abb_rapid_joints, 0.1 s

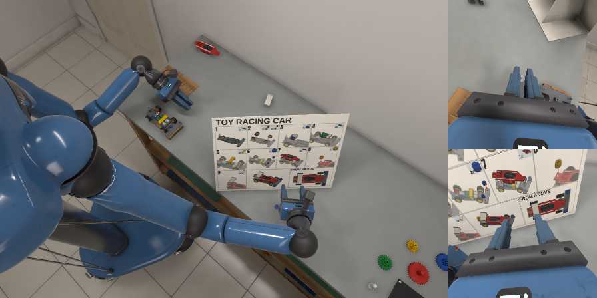R joints 64 29 83 59 -109 104, 458 -575 99, 67 47 -58, 57 -82 0, 50. L joints -17 9 110 40 -89 131, 498 -59 66, 20 -73 -65, -97 -25 -1, 13. Torso joints 557. Base. Camera 113 -594 1002, 32 29 -90, 64 -76 -2
T_ROB_R: MoveAbsJ [63.8,29.1,83.2,59.0,-109.3,104.1], vmax, fine, tool0;
T_ROB_R: g_MoveTo 50.4;
T_ROB_L: MoveAbsJ [-16.7,9.4,109.9,40.1,-88.5,131.4], vmax, fine, tool0;
T_ROB_L: g_MoveTo 13.4;
Set_torso [556.6];
Set_base [0.0,0.0,0.0];

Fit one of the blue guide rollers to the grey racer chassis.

T_ROB_R: MoveAbsJ [63.7,29.1,83.1,58.9,-109.3,104.1], vmax, fine, tool0;
T_ROB_L: MoveAbsJ [-17.8,7.4,113.3,42.9,-94.0,128.3], vmax, fine, tool0;
T_ROB_L: g_MoveTo 0.1;
Set_base [0.0,0.1,0.0];
